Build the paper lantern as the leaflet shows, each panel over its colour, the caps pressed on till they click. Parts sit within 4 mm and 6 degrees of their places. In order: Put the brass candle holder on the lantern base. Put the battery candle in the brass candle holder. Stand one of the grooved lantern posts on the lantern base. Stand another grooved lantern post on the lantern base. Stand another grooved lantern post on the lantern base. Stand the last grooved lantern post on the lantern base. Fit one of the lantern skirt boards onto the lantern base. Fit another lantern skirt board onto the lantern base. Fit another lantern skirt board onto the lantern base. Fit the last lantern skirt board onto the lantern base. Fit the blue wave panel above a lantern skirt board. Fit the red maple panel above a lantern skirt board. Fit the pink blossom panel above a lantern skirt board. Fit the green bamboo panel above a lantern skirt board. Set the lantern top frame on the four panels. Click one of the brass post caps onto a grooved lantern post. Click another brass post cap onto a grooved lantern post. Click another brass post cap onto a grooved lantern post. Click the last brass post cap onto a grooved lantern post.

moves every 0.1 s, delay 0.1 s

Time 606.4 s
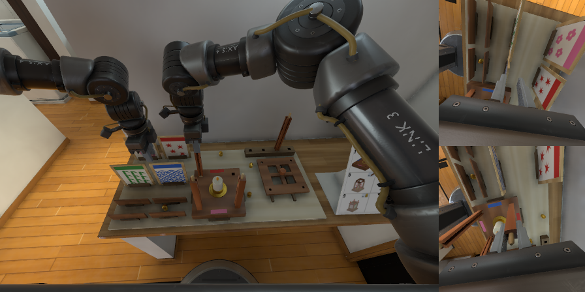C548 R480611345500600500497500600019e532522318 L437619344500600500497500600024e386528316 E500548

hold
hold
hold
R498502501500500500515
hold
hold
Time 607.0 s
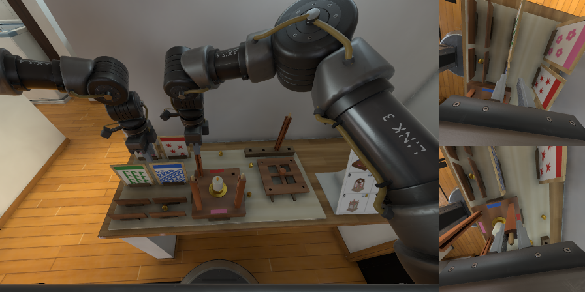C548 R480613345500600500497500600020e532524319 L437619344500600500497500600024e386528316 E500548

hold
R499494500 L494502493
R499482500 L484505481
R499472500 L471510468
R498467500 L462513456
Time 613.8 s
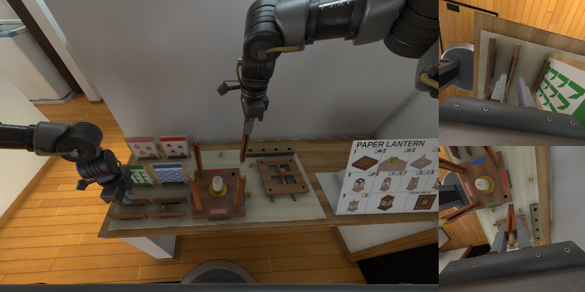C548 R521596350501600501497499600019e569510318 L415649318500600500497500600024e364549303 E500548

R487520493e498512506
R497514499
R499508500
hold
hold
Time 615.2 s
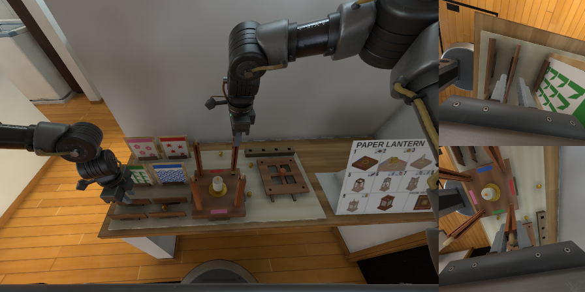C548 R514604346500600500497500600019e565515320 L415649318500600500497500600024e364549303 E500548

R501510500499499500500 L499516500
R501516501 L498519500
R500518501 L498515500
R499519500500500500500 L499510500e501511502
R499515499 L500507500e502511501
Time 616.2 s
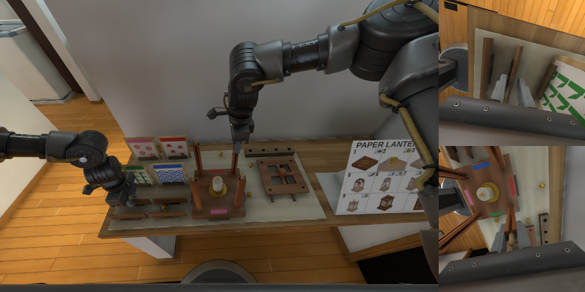C548 R515613346500600500496500600019e566521323 L415656318500600500497500600024e364556303 E500548

hold
hold
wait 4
R499501500500500500515
hold
hold
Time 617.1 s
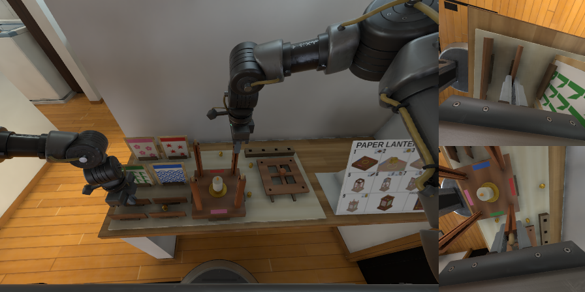C548 R515613346500600500496500600019e566521323 L415656318500600500497500600004e364556303 E500548

hold
hold
hold
R499494500 L499495500
R499483500 L499484500
R501472501 L499474500
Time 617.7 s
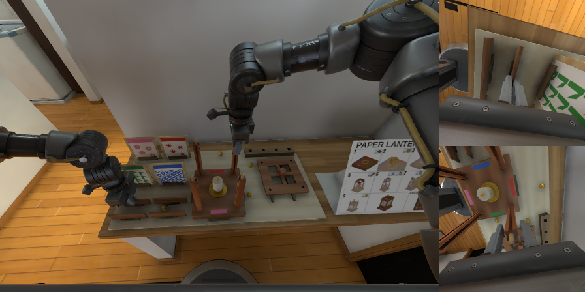C548 R515613346500600500496500600034e566520322 L415656318500600500497500600004e364555303 E500548

R505466500 L499470500
R513472501500500500510 L501467501
R523487501e526488492 L505463503
R534507501e534500496 L517460507
R543524502e541512499 L533458513
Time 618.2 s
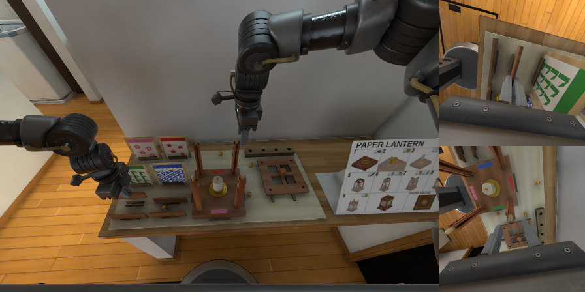C548 R520600346500600500496500600044e571512319 L416640318500600501497499600004e363546301 E500548

R549535502499499500500e546521500 L545459517
R552539503e547524499 L551460519e549462531
R551539502e545524497 L552462519e555455526
R549540501e544526495 L552463519e557456521
R547542501501499500500e541527494 L551463518e555462516
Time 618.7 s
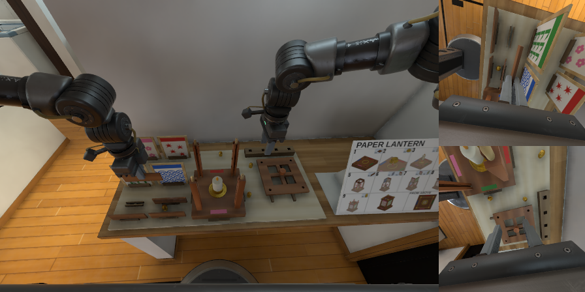C548 R543615346500600499495501600044e590521318 L437619325500600500497500600004e380528312 E500548

R546544501 L552463518
R541545501 L552463519
R533545501 L553463520
R521539501e518533498 L553463519e559469501
R509529501e511529499 L552464519e562467496
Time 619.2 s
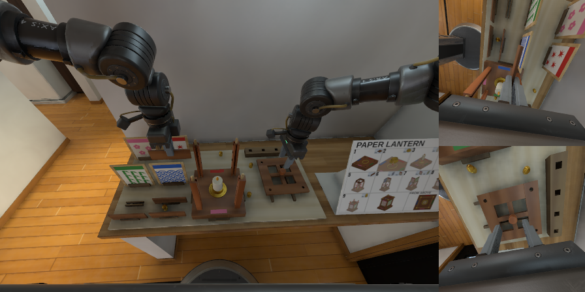C548 R564635347500600500495500600044e606535315 L461602333500600500497500600004e406512318 E500548

R502519500e506520500 L552467519e563473494
R499511500e502510500 L553471519
R498505500e503505499 L548482517
L539496514
L526509510
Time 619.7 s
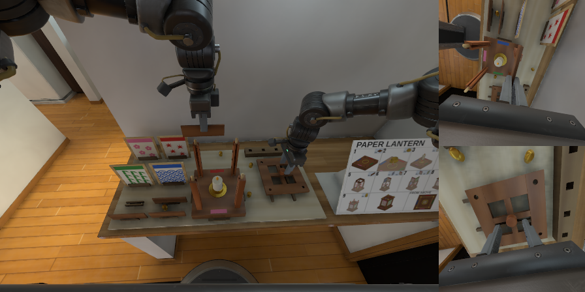C548 R568646347500600500495500600044e608543316 L490585343500600500497500600004e434501315 E500548

L513518505
L502518502
L498513500
hold
hold
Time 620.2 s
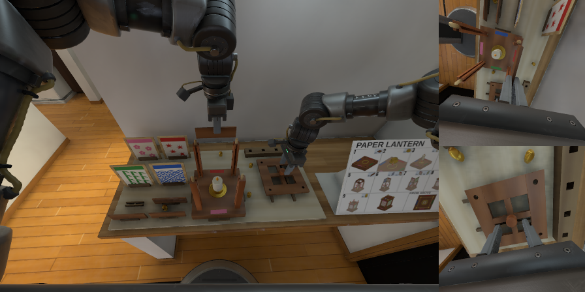C548 R568646347500600500495500600044e608544316 L498591346500600500497500600004e441506317 E500548

hold
L499501500
hold
hold
hold
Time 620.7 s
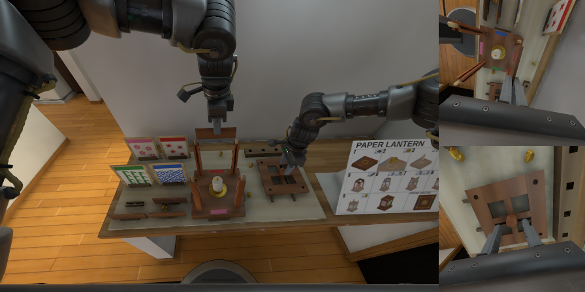C548 R568646347500600500495500600044e608544316 L498591346500600500497500600004e441507318 E500548

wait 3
L498506500
L498512499
L498516499
L499516500
L499515500
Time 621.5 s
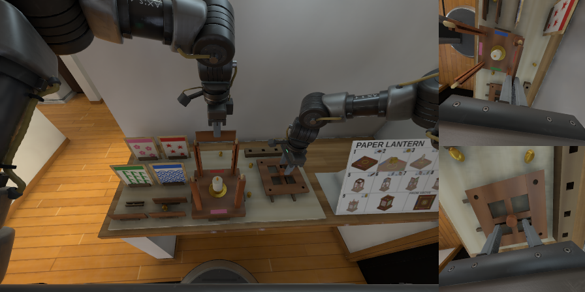C548 R568646347500600500495500600044e608544316 L498595345500600500498500600004e441509319 E500548

L499512500
L499507499
hold
L499501500
hold
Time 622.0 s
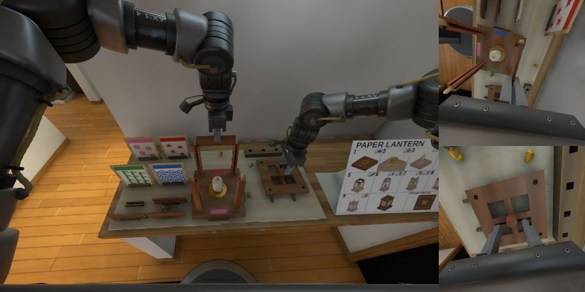C548 R568646347500600500495500600044e608544316 L498599345500600500497500600004e441512321 E500548

hold
hold
L498515499500500500508
L498529499
L499542500e509525510
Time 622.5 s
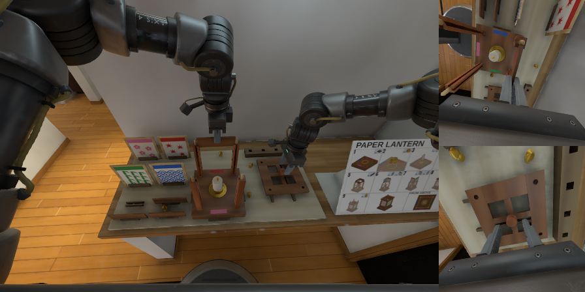C548 R568646347500600500495500600044e608544316 L497603346500600500497500600004e441513321 E500548

L499544501e510526509
L499542500502500500500e509525508
L499537499505500500500e508522507
L499533499507500500500e507520506
L499531500508500500500e510517504
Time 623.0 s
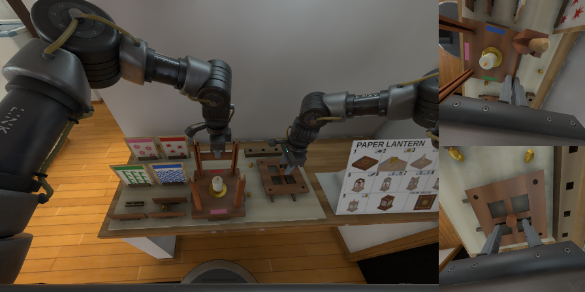C548 R568646347500600500495500600044e608544316 L498622346500600504497496600005e443525326 E500548

L499532501508500500508
L499532501507500500500
L498533501
L498532501502500500508
L499529501
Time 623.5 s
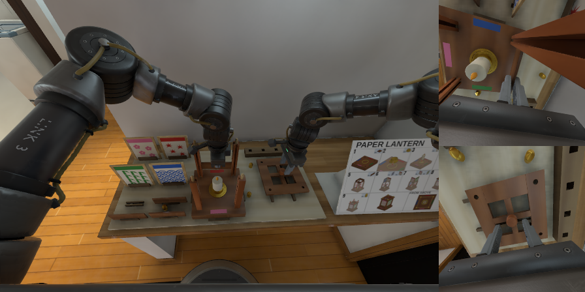C548 R568646347500600500495500600044e608544316 L497637346500599513497487599006e445534328 E500548

L499524501
L499519501
L499516500
L499510500
hold
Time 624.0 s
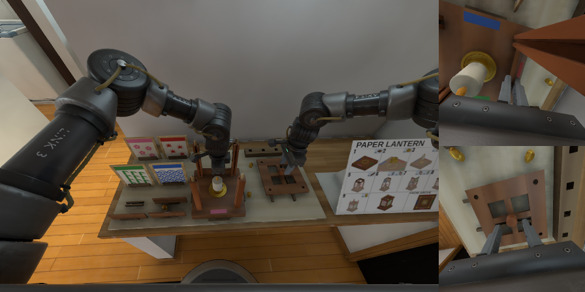C548 R568646347500600500495500600044e608544316 L498647346499599513497487599006e447543329 E500548

L499502501
hold
hold
L499502501500500500512
hold
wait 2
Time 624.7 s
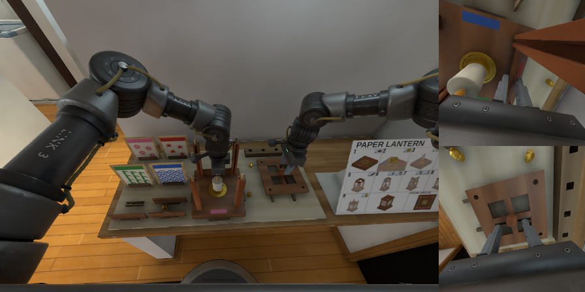C548 R568646347500600500495500600044e608544316 L498648346499599513497487599018e447544329 E500548

L499492500
L499480500e503482497
L499470500e501475496
L499465500e500472495
L499464500e499472494
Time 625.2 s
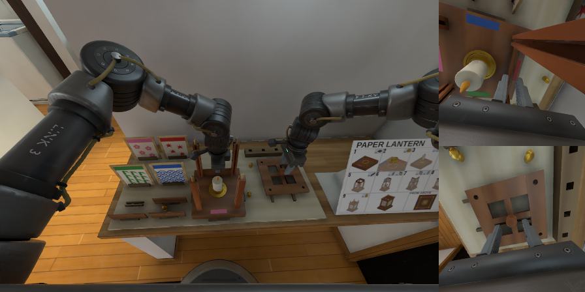C548 R568646347500600500495500600044e608544316 L498641346500599514497486599018e446538329 E500548

L499464500
L499464499
L499464500500500500500
L499464500
L499464500
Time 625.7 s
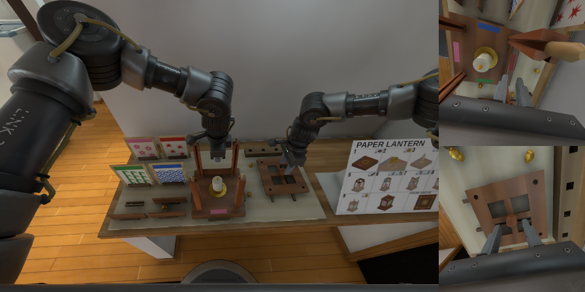C548 R568646347500600500495500600044e608544316 L498623346500599514497486599018e443525326 E500548

L498463500
L498462500e502473488
L493461500e498471487
L484459500e489471486
L469467500499500500506e475477489
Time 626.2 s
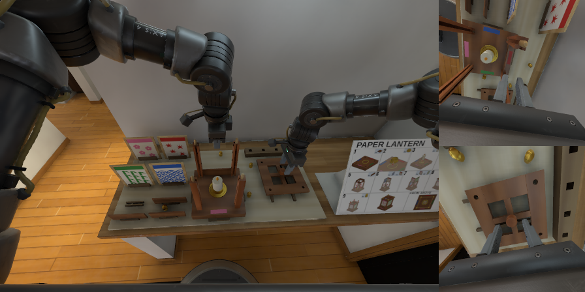C548 R568646347500600500495500600044e608544316 L497606346500599514498486599018e440512321 E500548

L452481499498500500500e462486492
L440499496497500500500e452497496
L435514493497500500500e448506497
L437525488497500500500e449512497
L439530484497500500500e451516496
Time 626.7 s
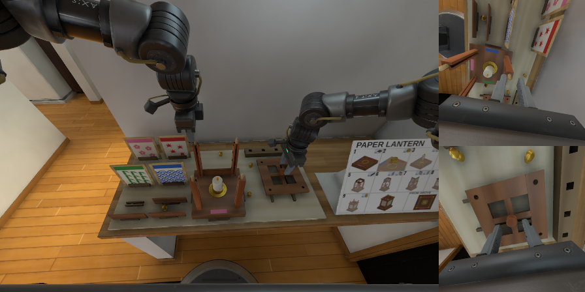C548 R568646347500600500495500600044e608544316 L474596345500599511498489599024e418507317 E500548

L442532479497499500500e453519495
L443533475497499500500e454519492
L445535470497500500500e455521490
L448534467497500500500e458523488
L451535463497500500500e461524486
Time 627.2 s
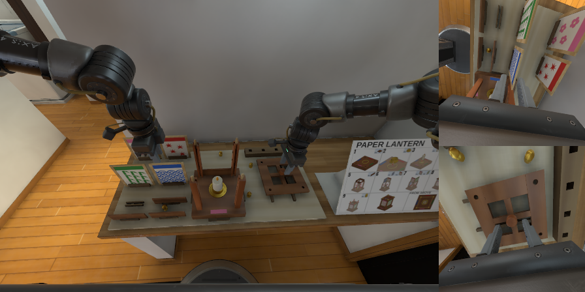C548 R568646347500600500495500600044e608544316 L445612334500600506497494600024e391517313 E500548

L454536461497500500500e463525485
L458538459497500500500e465530485
L461540458497500500500e465540484
L467543460e469543485
L473544465498500500500e477539488
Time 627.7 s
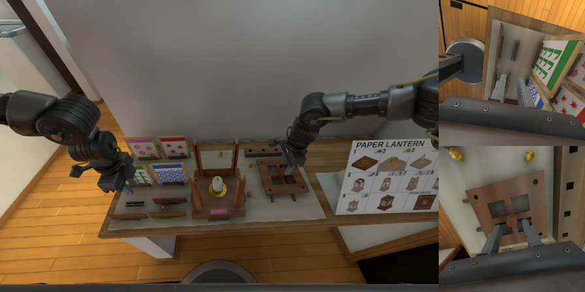C548 R568646347500600500495500600044e608544316 L423630315500600502497498600024e369532305 E500548

L481540474e488533494
L490533486e495532499
L497523496e499525502
L499513500
hold
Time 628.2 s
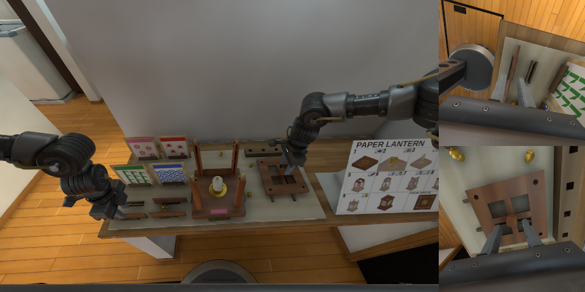C548 R568646347500600500495500600044e608544316 L415648304500600500497500600024e360550300 E500548

L499502500
hold
hold
hold
L499509500
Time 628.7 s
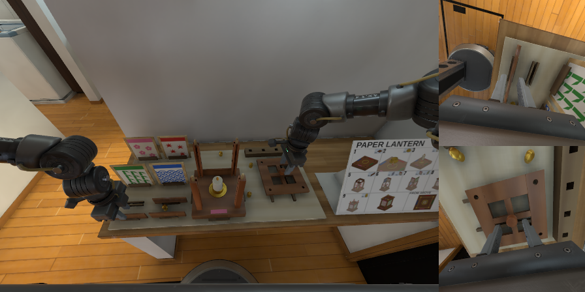C548 R568646347500600500495500600044e608544316 L415649304500600500497500600024e360551300 E500548

L499516500
L499519499
L499515500
L499511500
L499506500
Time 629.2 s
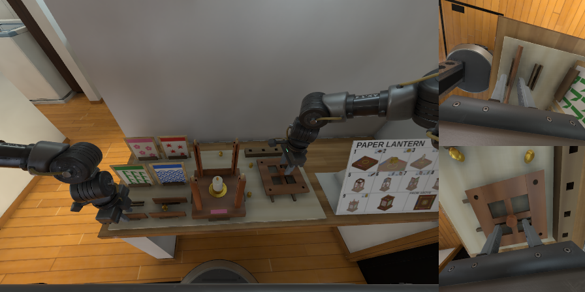C548 R568646347500600500495500600044e608544316 L415655304500600500497500600024e361556300 E500548

hold
L499502501
L499502501500500500476
hold
L499501500
hold
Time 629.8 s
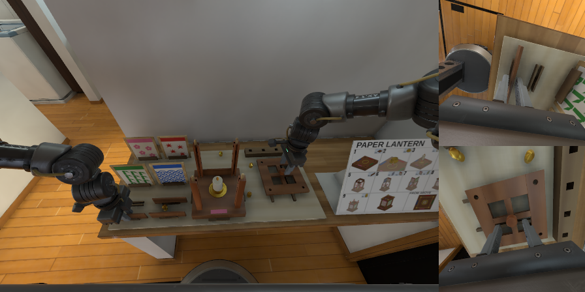C548 R568646347500600500495500600044e608544316 L415656304500600500497500600008e361557301 E500548

hold
hold
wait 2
L499489500
L499477500
L499470500
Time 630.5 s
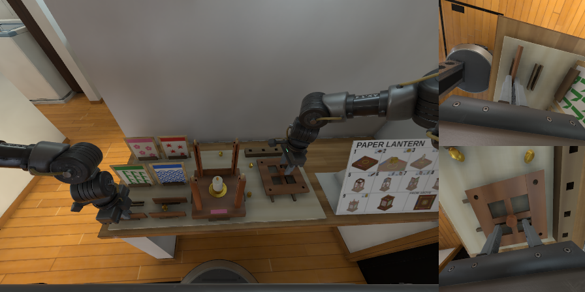C548 R568646347500600500495500600044e608544316 L415653304500600500497500600004e361556300 E500548

L500469501
L503466505e507469505
L508463512
L520462524
L531463536
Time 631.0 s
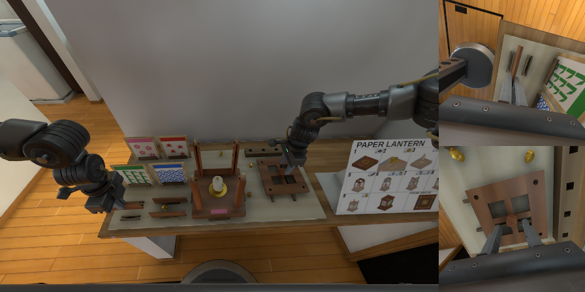C548 R568646347500600500495500600044e608544316 L418636307500600500497500600004e361543300 E500548

L541465541
L545468540
L549467535e552468529
R499500500 L550466529e554468524
L553464521e555470520
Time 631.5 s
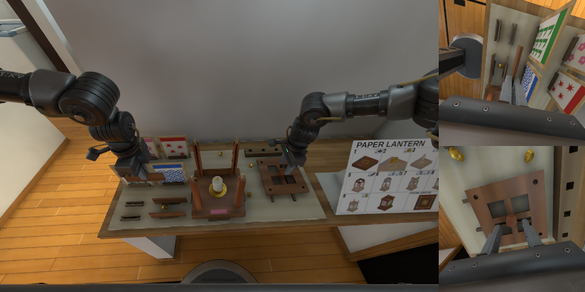C548 R568646347500600500495500600044e608544316 L439618325500600499497501600004e381528312 E500548

L556464514e556471516
L557464506e556470511
L557465498
L557466489e556469501
L556468482e558464494
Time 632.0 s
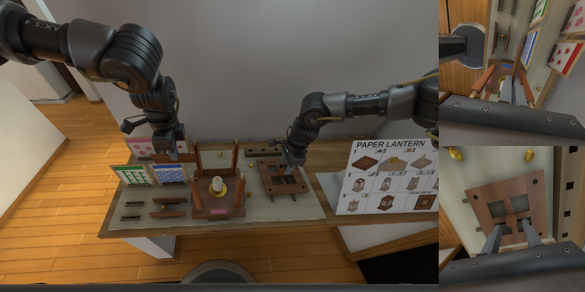C548 R568646347500600500495500600044e608544316 L468600328500600500497500600004e406514318 E500548

L554471475e556467490
L553474470e554476491
L546482469e547485493
L537491472e541491495
L523503480
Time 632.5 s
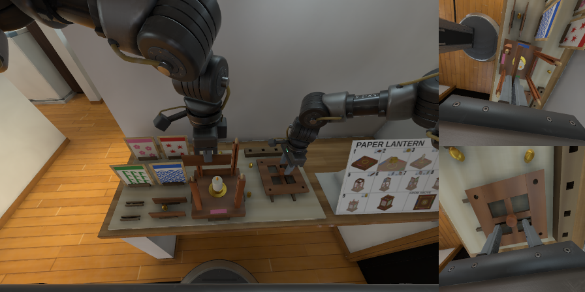C548 R568646347500600500495500600044e608544316 L492588316500600500497500600004e430500314 E500548

L511511489
L503512496
L500507500
L499503500
hold
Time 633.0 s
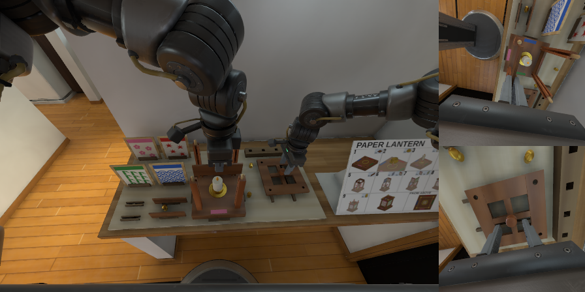C548 R568646347500600500495500600044e608544316 L499591310500600500497500600004e438501315 E500548

L498501500
hold
hold
hold
hold
hold
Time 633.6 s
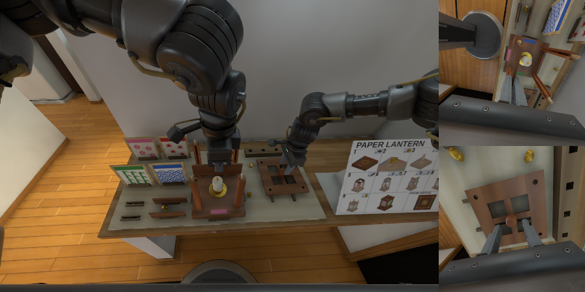C548 R568646347500600500495500600044e608544316 L499591311500600500497500600004e437502315 E500548

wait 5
L499506499
L500512499
L499517499
L499517500
L499515500
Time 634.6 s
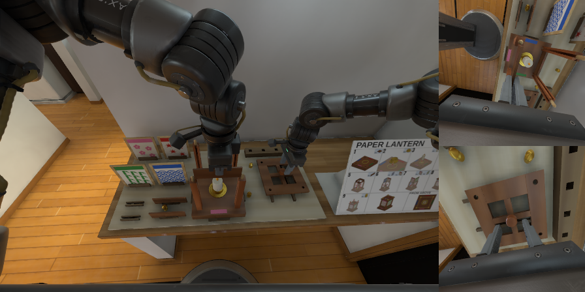C548 R568646347500600500495500600044e608544316 L499595310500600500497500600004e438504316 E500548

L499512500
L499507500
hold
hold
hold
L498515500501500500508
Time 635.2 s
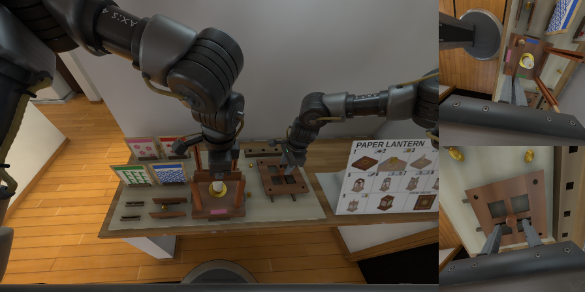C548 R568646347500600500495500600044e608544316 L499599310500600500497500600004e440507318 E500548

L498530500
L499542500500500500500e516526511
L500544500
L499542500502500500500
L499536500505500500500
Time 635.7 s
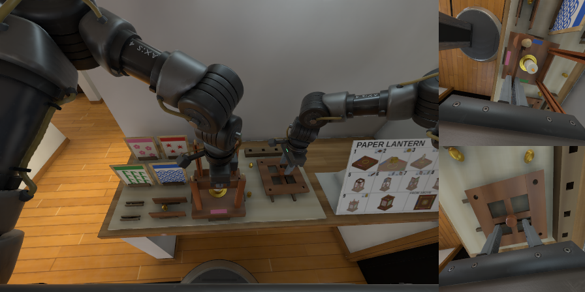C548 R568646347500600500495500600044e608543316 L499613310500600500497500600004e443516322 E500548

L498533500507500500500
L499531500508500500500
L499531501508500500508
L499532501507500500500
L498533501504500500508e519523502
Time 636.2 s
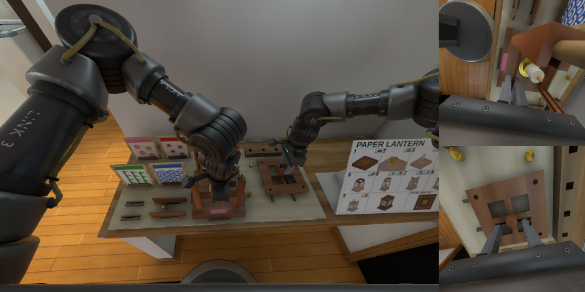C548 R568646347500600500495500600044e608543316 L499630311500599510497490599006e451528326 E500548

L499532501
L499528501501500500508
L499524500
L498519500
L499515500
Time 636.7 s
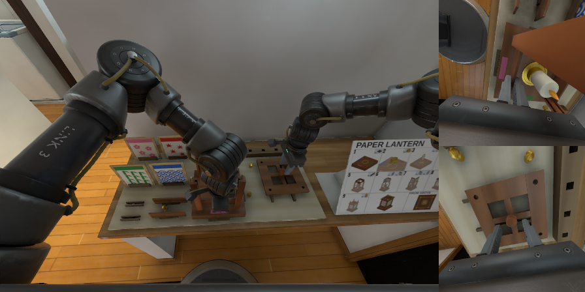C548 R568646347500600500495500600044e608544316 L499644311500599514497486599006e456540327 E500548

L499510500
hold
hold
hold
L499501501500500500512
hold
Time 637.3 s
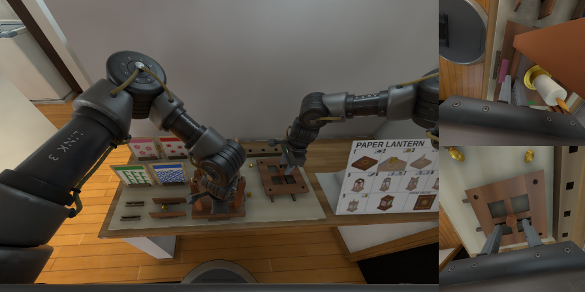C548 R568646347500600500495500600044e608544316 L499648311500599514497486599006e456543327 E500548

hold
hold
L499494500
L499483499
L499472500
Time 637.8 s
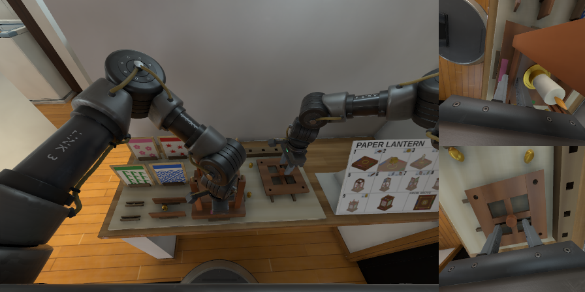C548 R568646347500600500495500600044e608544316 L499646311500599514497486599018e456543327 E500548

L499468500e500470494
L499466500e499468493
L499466500e499469492
L497463503e493468492
L493458509e485465491
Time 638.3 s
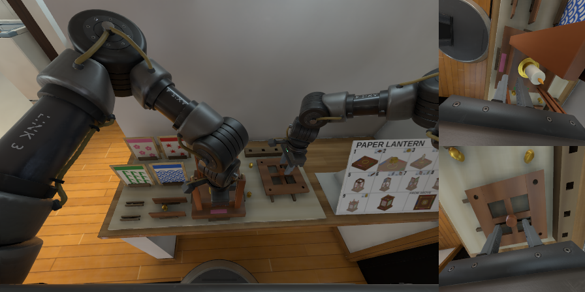C548 R568646347500600500495500600044e608544316 L499630311500599514497486599018e453529325 E500548

L485458518499500500506e473467492
L476464528497500500500e462475495
L465478533496500500500e454487499
L454491535496500499500e449497500
L447505526496500499500
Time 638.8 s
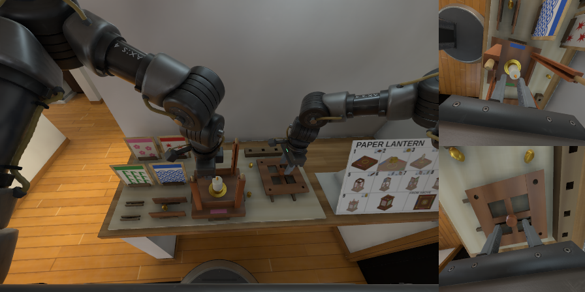C548 R568646347500600500495500600044e608544316 L488613322500599510497490599024e436515323 E500548

L442515514495500500500
L442524499495500500500
L445530488496500500500
L452538481497500500500e467525500
L461546479497500500500
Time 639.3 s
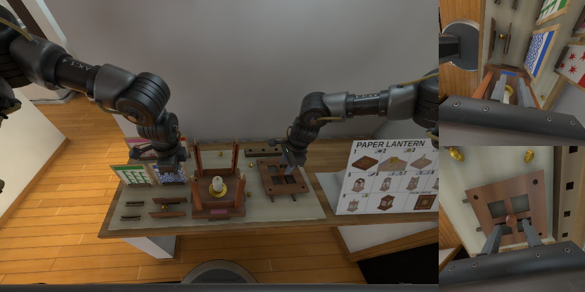C548 R568646347500600500495500600044e608544316 L461622325501600503497497600024e408523323 E500548

L472550482
L483549489
L491542494
L497532498
L499521499
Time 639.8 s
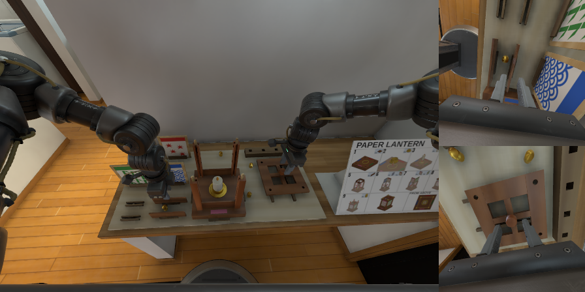C548 R568646347500600500495500600044e608544316 L451645319501600500497500600024e399541324 E500548

L500511500500500500500
hold
hold
L499501500
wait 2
L499509500
L499516501e510509504
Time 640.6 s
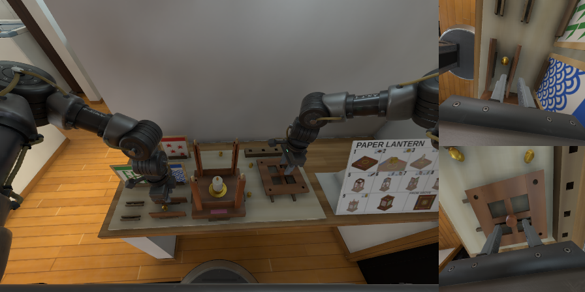C548 R568646347500600500495500600044e608544316 L451649319500600500497500600024e399546325 E500548

L499519500
L499515501500500500500
L499510500
L499506500
L499503500
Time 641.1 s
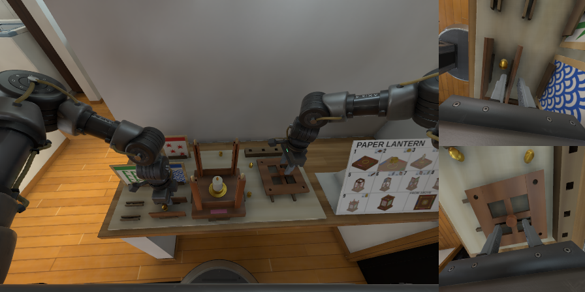C548 R568646347500600500495500600044e608543316 L451656319500600500497500600024e400551326 E500548

L499502500
hold
L499501500500500500476
hold
hold
hold
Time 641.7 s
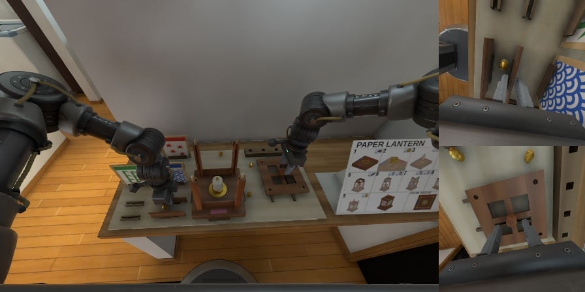C548 R568646347500600500495500600044e608544316 L451656319500600500497500600011e400551326 E500548

hold
hold
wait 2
L499489500
L499478500
L499470500
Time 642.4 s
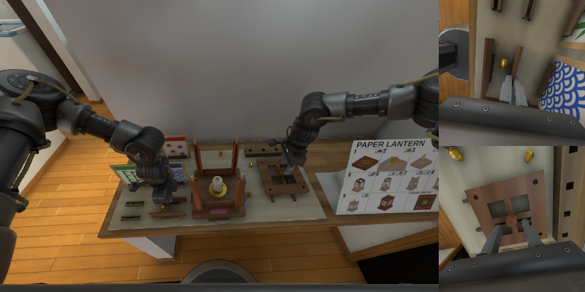C548 R568646347500600500495500600044e608544316 L451653319500600500497500600004e400550326 E500548

L499470500
L499469500
L499469500e504470496
L499470500e504470495
L499469500e503471494
